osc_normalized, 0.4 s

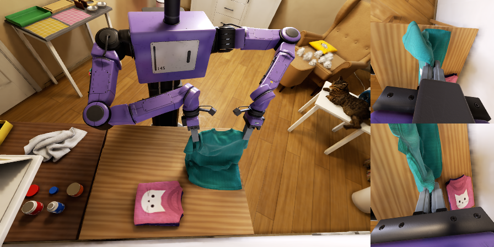R 412 43 228, 46 13 -88, 87 -26 41, 7. L 453 280 229, 35 -13 -93, 88 -29 38, 6. Base. Camera 743 -157 883, -52 22 -82, 25 96 10

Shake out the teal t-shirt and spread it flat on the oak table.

[-0.242, 0.031, -0.275, -0.031, -0.017, 0.029, 0.85, -0.251, 0.034, -0.273, -0.031, -0.019, 0.015, 0.88, 0.000, 0.000, 0.000]
